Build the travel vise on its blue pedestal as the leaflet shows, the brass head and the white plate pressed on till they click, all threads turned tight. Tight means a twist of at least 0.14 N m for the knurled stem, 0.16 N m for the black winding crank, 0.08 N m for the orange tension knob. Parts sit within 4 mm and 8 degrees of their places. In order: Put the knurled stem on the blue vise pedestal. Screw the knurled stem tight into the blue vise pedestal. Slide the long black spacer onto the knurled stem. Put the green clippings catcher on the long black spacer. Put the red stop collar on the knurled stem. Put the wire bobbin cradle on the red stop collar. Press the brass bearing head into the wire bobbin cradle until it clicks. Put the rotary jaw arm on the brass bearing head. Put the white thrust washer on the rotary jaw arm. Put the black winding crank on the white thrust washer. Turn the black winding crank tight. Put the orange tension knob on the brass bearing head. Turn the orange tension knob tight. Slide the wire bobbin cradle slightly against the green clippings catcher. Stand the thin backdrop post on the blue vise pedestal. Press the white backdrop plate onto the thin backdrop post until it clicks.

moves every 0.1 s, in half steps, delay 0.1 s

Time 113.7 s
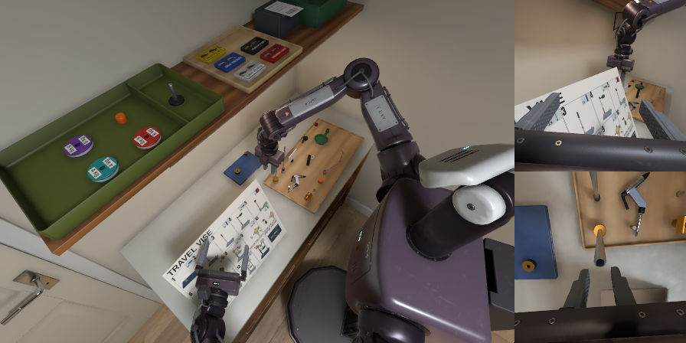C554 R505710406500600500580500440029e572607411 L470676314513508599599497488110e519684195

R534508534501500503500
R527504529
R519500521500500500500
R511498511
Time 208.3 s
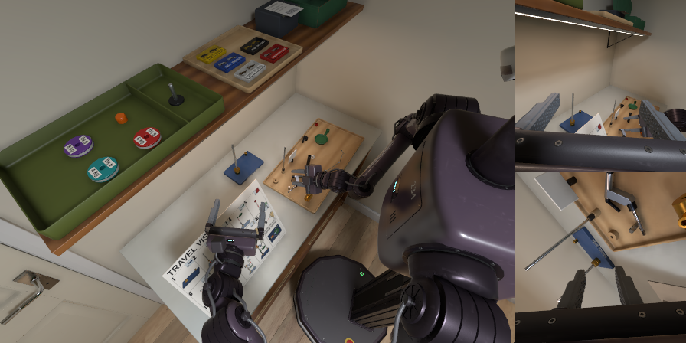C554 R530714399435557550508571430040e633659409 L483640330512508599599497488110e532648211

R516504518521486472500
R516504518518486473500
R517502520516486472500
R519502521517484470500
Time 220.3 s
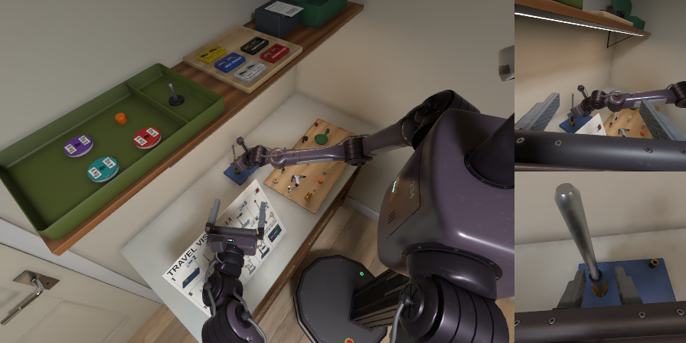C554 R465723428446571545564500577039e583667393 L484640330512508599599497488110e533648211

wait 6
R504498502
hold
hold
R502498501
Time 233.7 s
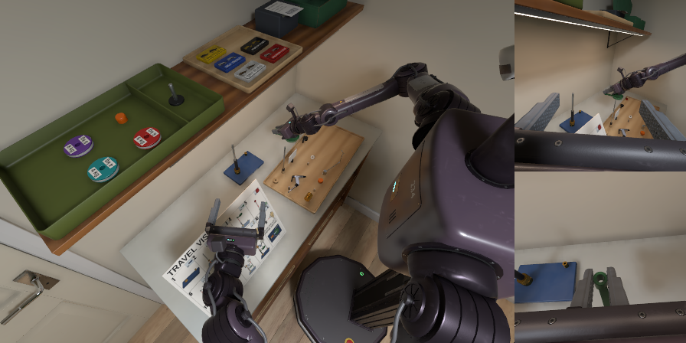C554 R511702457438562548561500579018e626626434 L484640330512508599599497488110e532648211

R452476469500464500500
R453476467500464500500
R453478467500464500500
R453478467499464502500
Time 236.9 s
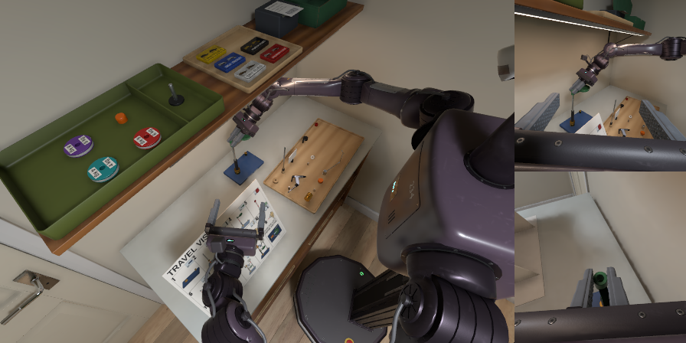C554 R464689425436563457444500583018e578627428 L483640330512508599599497488110e533648211

R504502500
R504518500
R504540500
R504564502
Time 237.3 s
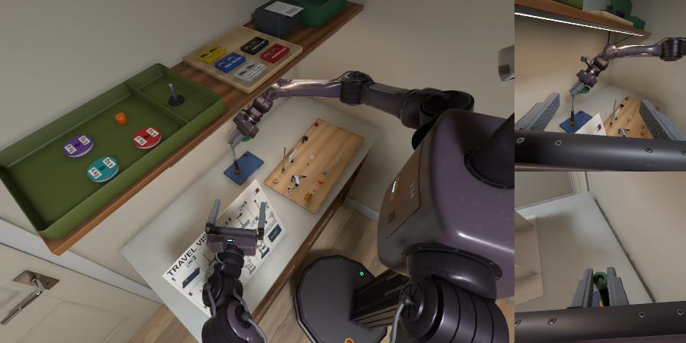C554 R464692425436563457444500583018e578628428 L484640330512508599599497488110e533648211

R504578502
R504576500
R504562500
R504542500
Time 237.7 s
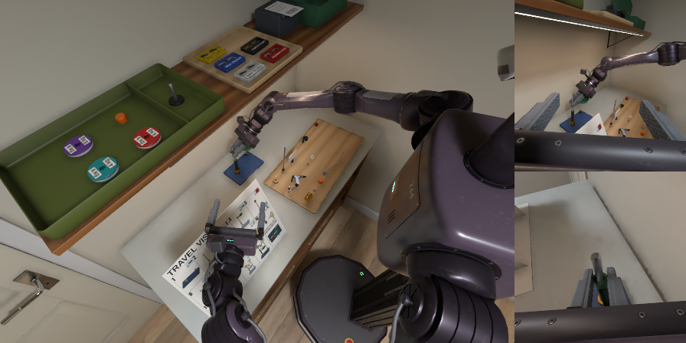C554 R464708425436563457444500583018e573632422 L483640330512508599599497488110e533648211

R504524500503500499525
R504510500
hold
hold
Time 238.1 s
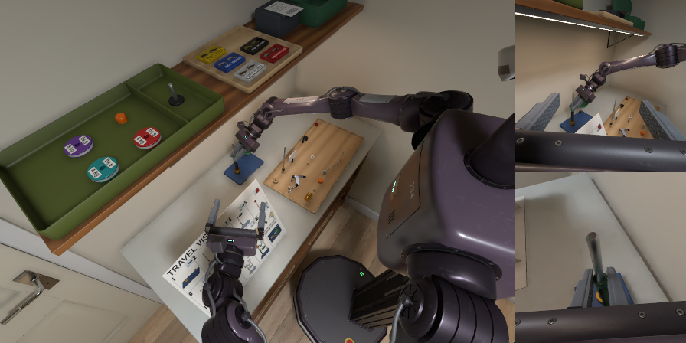C554 R464713425436564457444500583018e569634418 L484640330512508599599497488110e533648211

R504498500
hold
hold
hold
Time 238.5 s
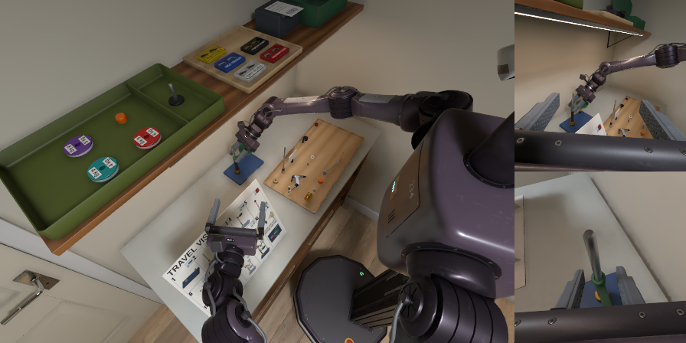C554 R464713426436564457444499583043e569634418 L484640330512508599599497488110e533648211

hold
hold
R508498497
hold
hold
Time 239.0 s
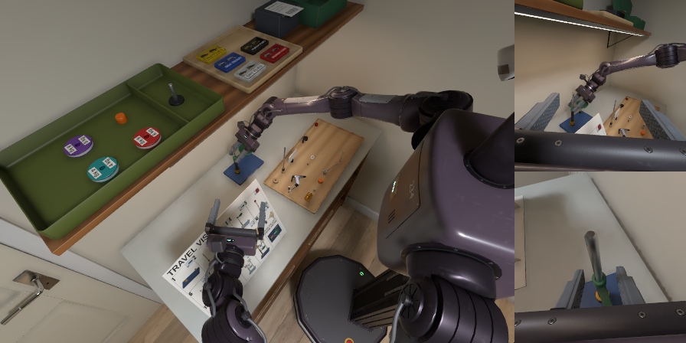C554 R464713426436564457444499583043e569634419 L483640330512508599599497488110e533648211

hold
R516484504
R529468513499500502500
R545456526497502501500
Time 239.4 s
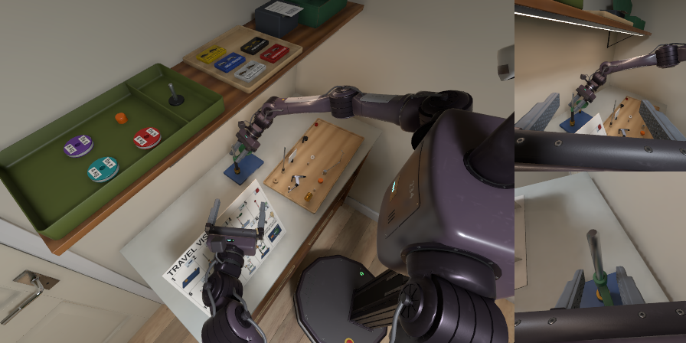C554 R465712426436564457444499583043e571634420 L483640330512508599599497488110e533648211

R559454534497504501500
R573474544497512501500
R581496550499522502500
R586508554500528500500
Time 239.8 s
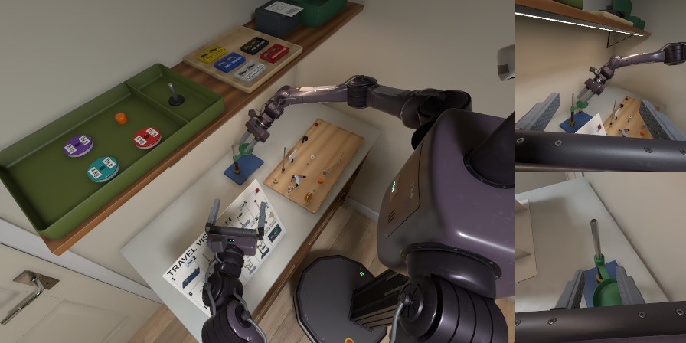C554 R477704434434563460448500586043e588633430 L484640330512508599599497488110e533648211

R588514555500528500500
R586518554499530502500
R586520554499530502500
R588520555499530502500
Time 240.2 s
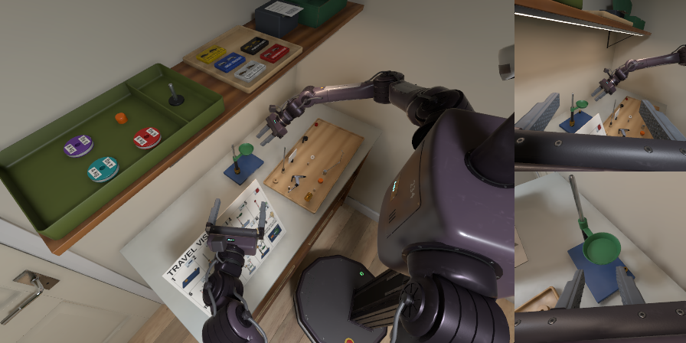C554 R496708447426563476469500595043e611632434 L484640330512508599599497488110e533648211

R588520555499530502500
R588518555502530501500
R588518555502530501500
R588520555499530502500
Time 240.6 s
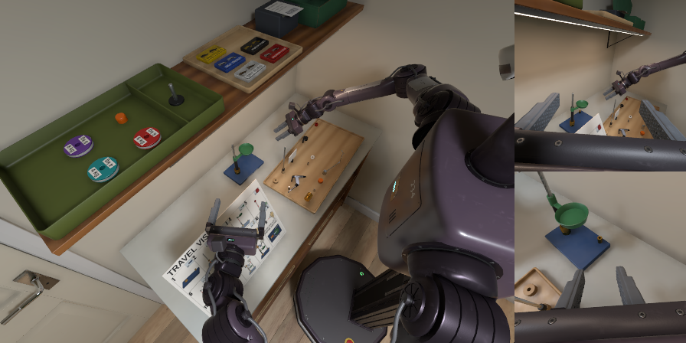C554 R516712459422563494492500600043e627626434 L484640330512508599599497488110e533648211

R589520556499530502500
R589518556500532500500
R589518556502532501500
R590520554502530501500
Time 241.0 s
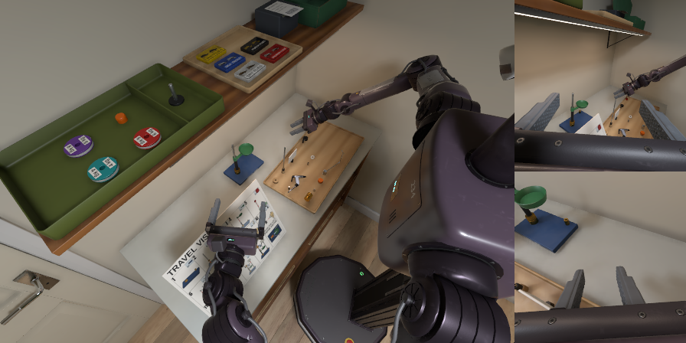C554 R535717472423562512515500599043e635619433 L484640330512508599599497488110e532648211

R590520554500530500500
R591518556500530500500
R590520554502530501500
R587518550501530503500
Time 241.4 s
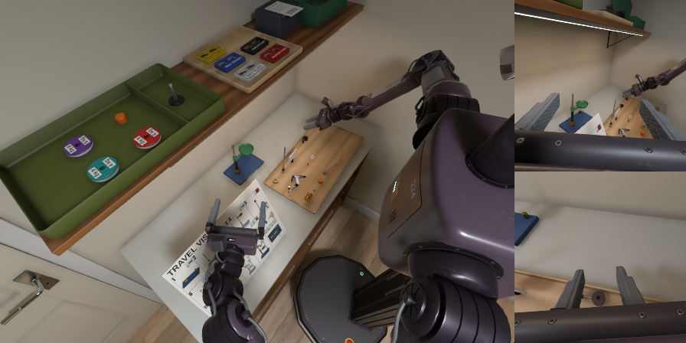C554 R556722485427562530538500593043e637616433 L484640330512508599599497488110e532648211

R584518549499528502500
R582516548500528500500
R573514542502526501500
R544508523502514501500
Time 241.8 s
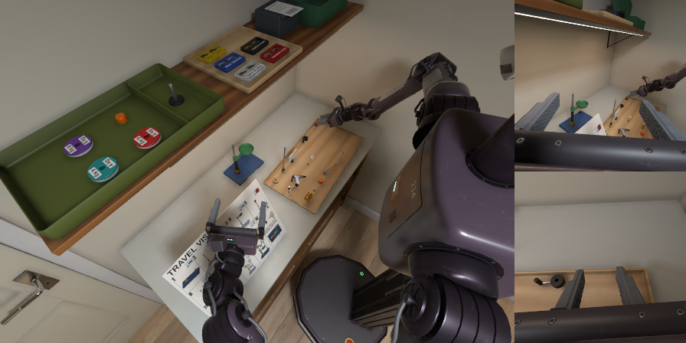C554 R574726497435561545557501582043e639618432 L484640330512508599599497488110e532648211

hold
hold
hold
hold
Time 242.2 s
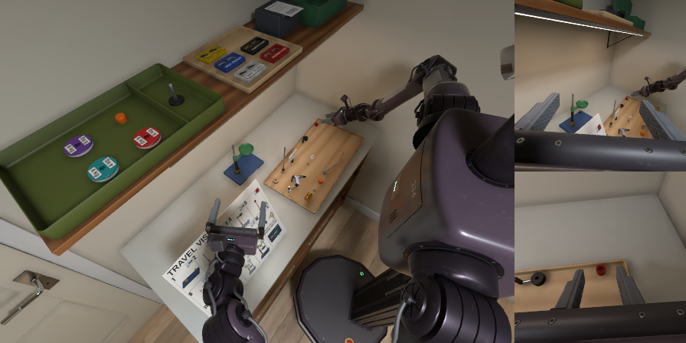C554 R580727500438561549562501578043e640619432 L484640330512508599599497488110e532648211

hold
R499496497
hold
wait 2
R494510504
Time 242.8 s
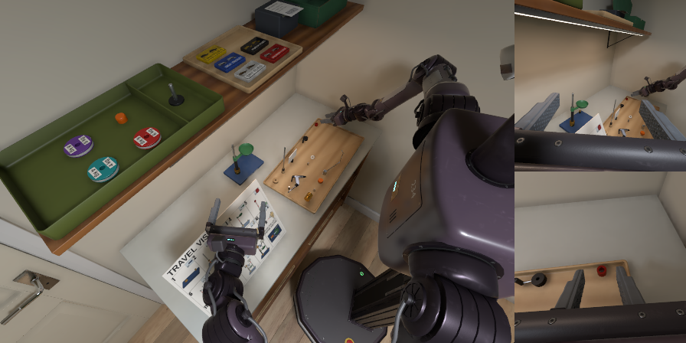C554 R580727500438561549562500578043e639619432 L484640330512508599599497488110e532648211

R487526510501500498500
R481538514499502497500
R478540517
R480536516
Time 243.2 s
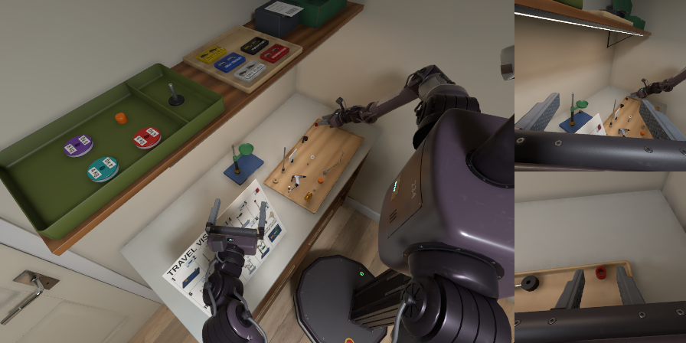C554 R576734503439562549563500578043e638627430 L484640330512508599599497488110e532648211

R484528513
R487520510
R488516508
R494508504
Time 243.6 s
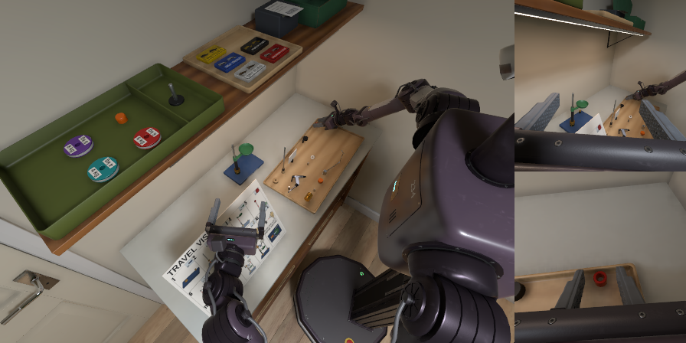C554 R572740507439562549563500578043e633637427 L484640330512508599599497488110e532648211

hold
hold
R502498496501500498460
R502498496500500500460
R501496498500500500460
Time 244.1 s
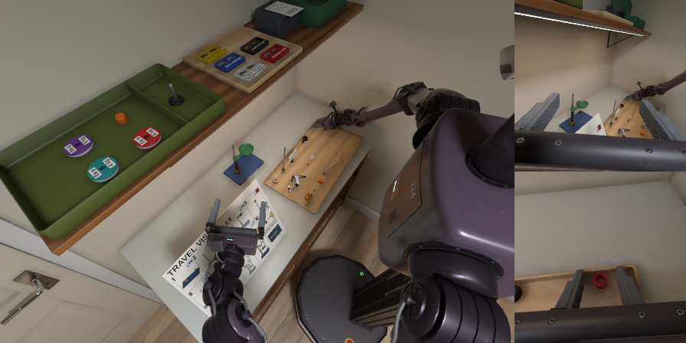C554 R572741507439562549563500578043e631639427 L484640330512508599599497488110e532648211

hold
hold
R502498496502500501469
hold
